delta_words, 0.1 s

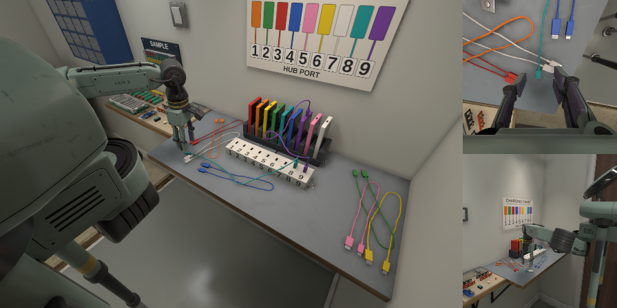R -178 468 603, -1 100 0, -40 0 -92, 50. Base. Camera 534, -3 66 75, 100 4 0

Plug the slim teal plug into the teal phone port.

R left 7 down 6 away 5 cw 1 close 31 B500500500
